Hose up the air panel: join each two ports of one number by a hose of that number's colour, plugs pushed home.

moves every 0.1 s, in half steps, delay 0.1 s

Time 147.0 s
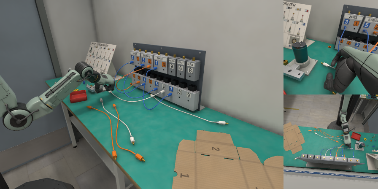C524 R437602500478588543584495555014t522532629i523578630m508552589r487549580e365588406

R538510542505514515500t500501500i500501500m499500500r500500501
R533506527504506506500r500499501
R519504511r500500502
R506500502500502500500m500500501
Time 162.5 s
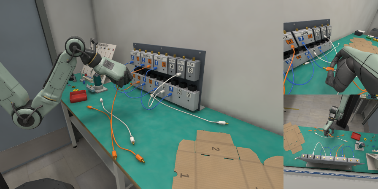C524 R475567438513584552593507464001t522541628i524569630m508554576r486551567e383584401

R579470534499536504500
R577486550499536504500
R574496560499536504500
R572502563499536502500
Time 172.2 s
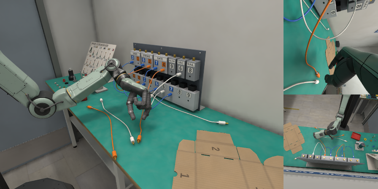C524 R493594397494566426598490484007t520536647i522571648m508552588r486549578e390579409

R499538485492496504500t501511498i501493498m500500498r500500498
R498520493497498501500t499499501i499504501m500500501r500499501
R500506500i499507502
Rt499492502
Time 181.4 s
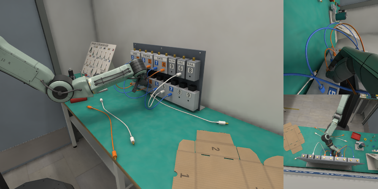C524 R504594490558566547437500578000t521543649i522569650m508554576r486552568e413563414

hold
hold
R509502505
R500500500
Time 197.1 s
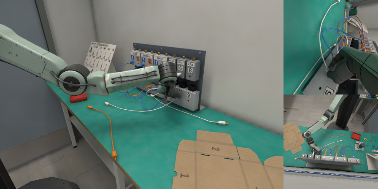C524 R540594447568563537441517579000t518546647i522568649m508553575r486551567e436549398

R495500496t504520493i503478491m500500503r500499503
Rt503503499i500495498m500499507r500499506
R498506493t504485504i499509502m500499514r501496509
Rt504482504i498512502m499500513r500497508
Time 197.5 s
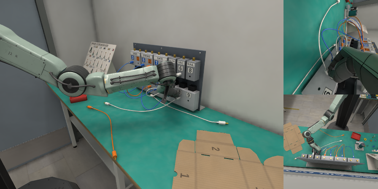C524 R539593447568563537441517579000t516550645i522568648m508551581r486550573e435550398

Rt504481504i498511502m499502512r500499506
Ri499506501m499503507r500501504
R499498502t500498500m500502505
R499496502t499503500i499500500r500500501
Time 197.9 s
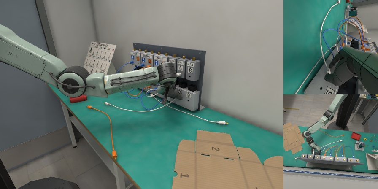C524 R539594446568563537441517579016t520532649i521581651m508552592r487549580e435550398

R493488497i499497499m500502501
R481478493t500502500i499496499
R464468489i499495499m500501499
R452460486i500495499
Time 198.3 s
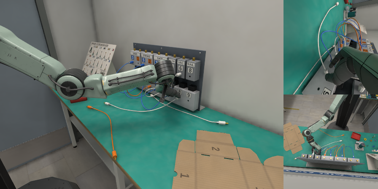C524 R535589445568563537441517579012t519536649i520580650m508553592r487548580e431555397

R438466483t500503499m500500498
R427474479t500508498i501492498m500499496r500500498
R427484473t501512497i502489497r500500496
R433490467t501511497i502489497m500500496
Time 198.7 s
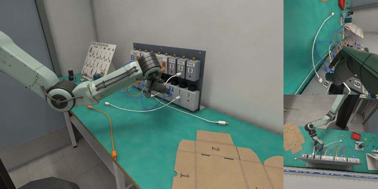C524 R522583441569563537441518579004t520540648i521575649m508552589r487548579e423564395

R450496468t501506498i501494498m500500496r500500496
R466498477t499490503i498507503m500501503r500500503
R481500489t499488503i498511503m499501505r500500504
Ri498511504m499501506
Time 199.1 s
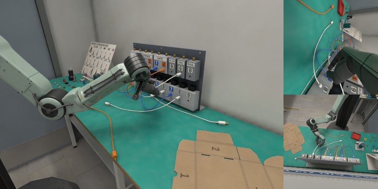C524 R512582435568563537441517579004t520540648i521575650m508552588r487548578e414571392

Ri499506501m499501504
Ri498503501
R496502499
R487502495i499499499
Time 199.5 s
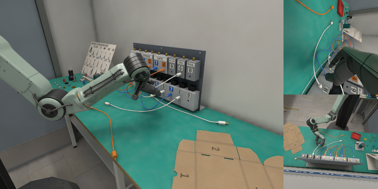C524 R512582435568563537441517579011t520536649i520581651m508553592r487548579e414571392

R472504490i500497499m500500499
R451508484i500496499
R432510477
R427512477i499500500m500500498
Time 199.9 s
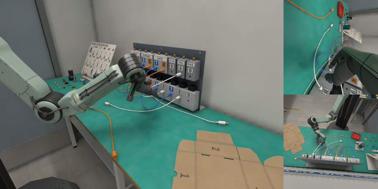C524 R505582432569563536442517580009t520536649i521575650m508552591r487548579e409575391

R435510480
R454506487i499502500
hold
R480504497
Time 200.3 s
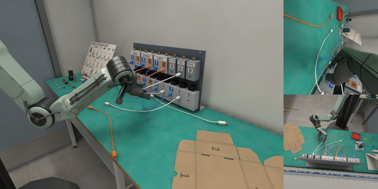C524 R497584429568564536442516580009t520536649i521576650m508552590r487548579e403578390

hold
hold
Ri500499500
hold
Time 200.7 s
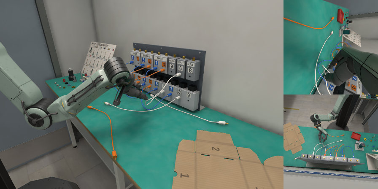C524 R496584429568563537441517579009t520536649i521577650m508553590r487548579e402579390

R502500501
R504500501
hold
Ri500501500
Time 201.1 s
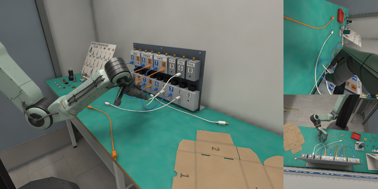C524 R497584429568563537441517579009t520536649i521576650m508553590r487548579e402578390

hold
hold
R504482495
R512462492501500503500
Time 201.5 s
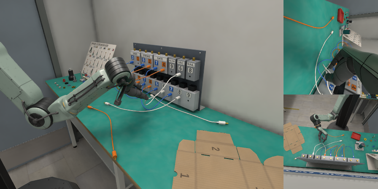C524 R497582429568563537441517579009t520536649i521576650m508553590r487548579e403578390

R520438486504500506500
R529420481506498507500
R544412486507498505500
R556416498507498505500
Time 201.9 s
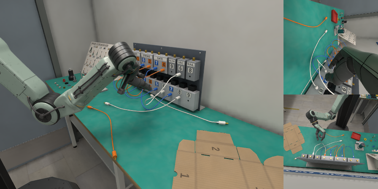C524 R502569426566564540440513579009t520536649i521576650m508553590r487548579e412573388

R571434516508500507500
R582454531508500507500
R586476543507500505500
R584490549506500502500
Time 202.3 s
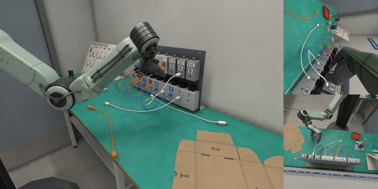C524 R521555432561565545439504579009t520536649i521576650m508553590r487548579e432554388

R575508550506500502500
R567520550504500501500
R551528540502502501500
R534530528
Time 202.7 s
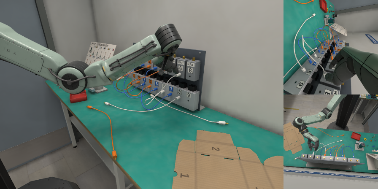C524 R534558441559565547438500578009t520536649i521576650m508553590r487548579e439544392

R522528517
R515524512
R508516507
R501508503500500500500
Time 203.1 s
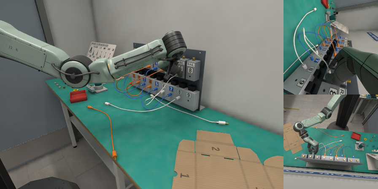C524 R539563445560565546439500579009t520536649i521576650m508553590r487548579e442540394

hold
Rt500502500i500497500
Rt500505500i501495500
Ri501494500
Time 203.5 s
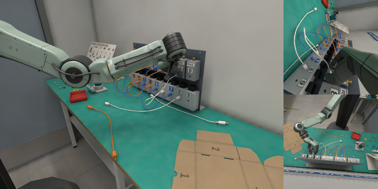C524 R539564445560565546439500579007t520538649i521574650m508553590r487548579e442540394

Rt500504500i501494500
Rt500504500i500500499
R500500500t500502500i500496499
Rt501515495i502483494m500500497r500500498
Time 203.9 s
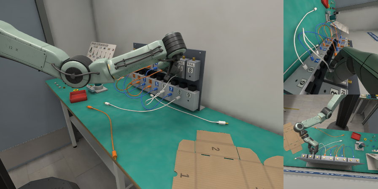C524 R539563445560565546439500579003t520541649i521572650m508553590r487548579e442540394

Rt503526489i505471488m500499496r500500496
Rt504533485i507465484
R503498503i507467484m500500496r500500496
R504498506i507467484m500500496r500500497
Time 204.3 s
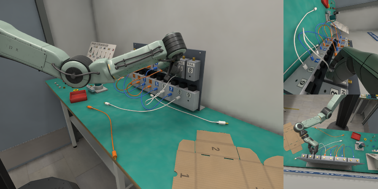C524 R539564445560565546439500579000t520543648i521570650m508552586r487548575e442540394

R510498508m500500496r500500497
R513498511m500500496r500501497
R516498514
R517500513t503532486m500500496r500501497
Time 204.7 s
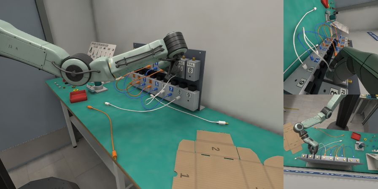C524 R540563446560566546439500579000t520543648i521570650m508552581r487549572e443538395

R515500512
R517500513m500500497r500501497
hold
Rm500501498r500501498
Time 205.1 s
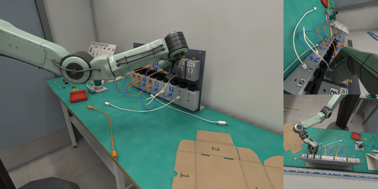C524 R540563446559566547438500579000t521543648i521570650m508553577r487551568e444537395

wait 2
R510502508
R504502501
R501502498
R499502497t502525490i505474489r500501500
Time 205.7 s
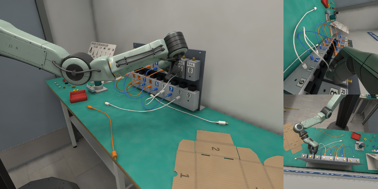C524 R540563446560565547438500579000t520543648i521570650m508553576r487551567e443539395

R499502497t501509497i501491497r500501500
Rt501500500i500501500r500499500
R500500496t501499500r500499500
hold
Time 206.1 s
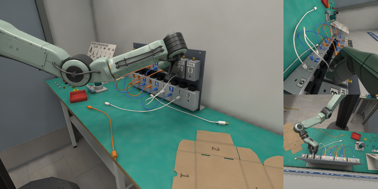C524 R540564446560565547439500579001t520542648i521571650m508553576r487551567e443539395

R501500498t501499500i500499500
R499500502t501497500i500501499
Rt501496500i500502499
Rt500497500i500503499
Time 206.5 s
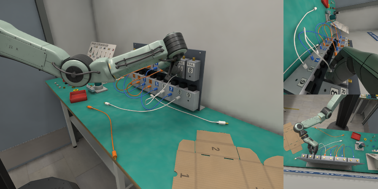C524 R539564445560565547439500579004t521540648i521573651m508553576r487551567e443539394

Rt500498500i500502500
R498498499t499499500m500501504r500499504
R490486492m500499505r500499506
R479474482499502502500m500499509r500499506
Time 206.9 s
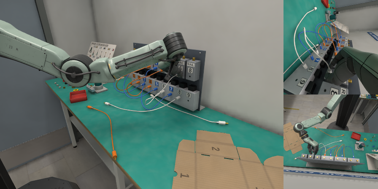C524 R539563445560565546439500579008t521537648i521576650m508553577r487550568e442540394

R458470465501506509500m500499507r500499507
R439476452500512517500m500501505r500499506
R432488447499516525500m500500503r500499505
R437498451500518528500m500500503
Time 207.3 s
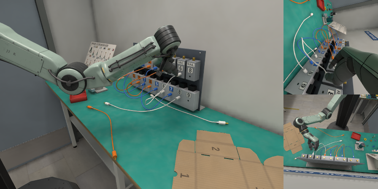C524 R531558438558569543443497582008t520537648i521576650m508553586r487549577e438547391

R462502469501512520500
Rm500500502
hold
hold
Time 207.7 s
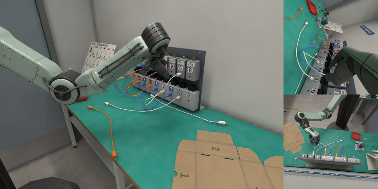C524 R522558431552576539452489587008t520537648i521576650m508552589r487548579e433552388

hold
hold
R498498499
R496498499
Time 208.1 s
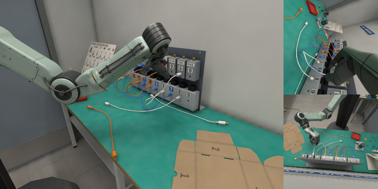C524 R522558431552576539451489587008t520537648i521576650m508552589r487548579e434552388

hold
hold
hold
Rt499499501i499502501
Rt499491502i499512502
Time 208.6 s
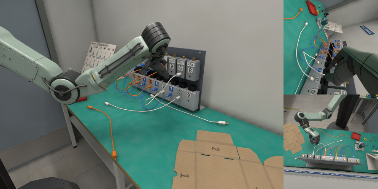C524 R521558431552576539451489587008t520537648i521576650m508552589r487548579e433552388

Rt499474503i498526502
Rt500460500i499540499
Rt501464499i500534498
Rt500473496i500524496
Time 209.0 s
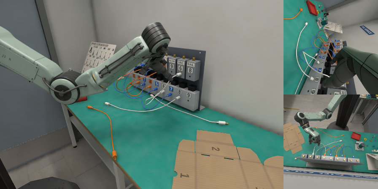C524 R521558431552576539451489587064t519501650i519615651m508552589r487548579e433552388

Rt500486497
hold
hold
R472500477500510513500t500507501i500498501
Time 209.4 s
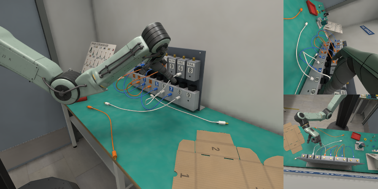C524 R521558431552576539451489587082t519487647i519625648m508552589r487548579e433552388

R444500456498518527500t500511501i500494501
R432500447499522532500t500513501i500491502
R433502451499522532500t500512500i500491500
R430512470501522532500t500511500i500494499
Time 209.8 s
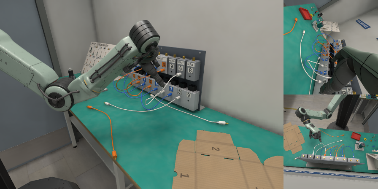C524 R509558421542585532466482592065t520499649i519614652m508552589r487548579e429557385

R427522494501520532500t500510499
R430530521499520532500t500510495i500495499
R436536540499520532500t501511487i500493500
R443538549498522533500t502511482i500490496
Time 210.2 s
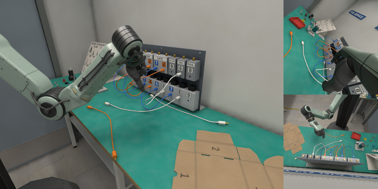C524 R491565423523594526489476597045t520515644i520606650m508552589r487548579e418568386

R448538553501522532500t501507486i500490490
R450540554501520532500t501506491i501490485
R447540555499520532500t501507497i502491484
R449540556500520530500i503491490
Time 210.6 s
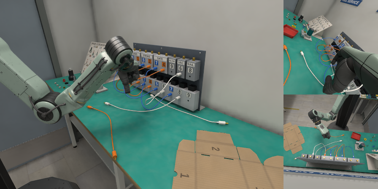C524 R481572433506597523509476597030t522523629i520593638m508552589r487548579e411573391

R449540556501522530500t500505499i502490495
R450540554501522530500t500506500i501491499
R451538552500520530500t500500499i500497498m500500499
R448540553500520530500t500498500i500499500m500500501
